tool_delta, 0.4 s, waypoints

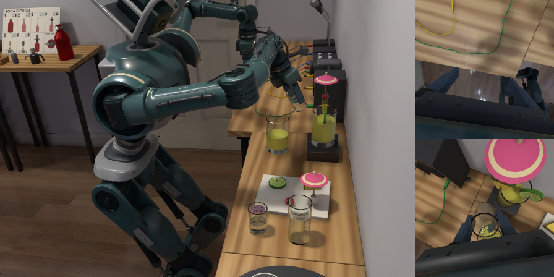R 240 560 1240, 41 90 17, 40 -1 -92, 49. L 114 560 1532, 0 100 0, -24 0 -97, 110. Base. Camera 742, -4 49 87, 100 8 0

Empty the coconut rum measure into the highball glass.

R480552430500496500490 L500501499 B500500500
